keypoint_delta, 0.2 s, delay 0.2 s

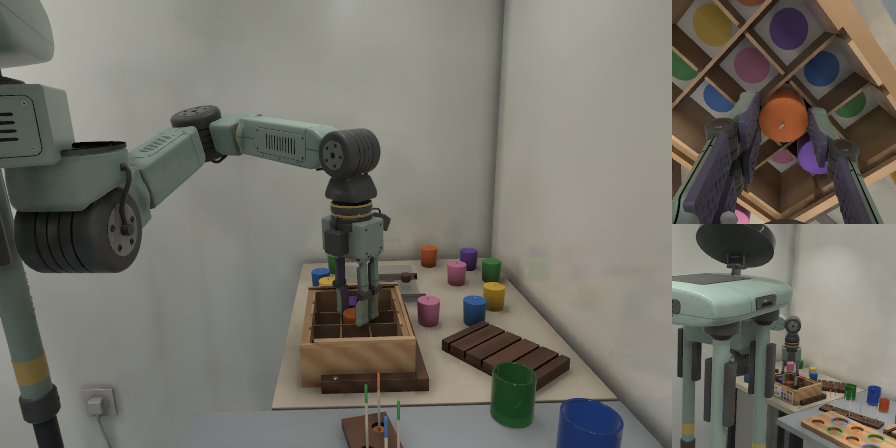R 18 324 685, 1 100 0, -73 1 68, 37. Base. Camera 386, -1 26 97, 100 4 0

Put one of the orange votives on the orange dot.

R500500500511500490489500510 B500500500
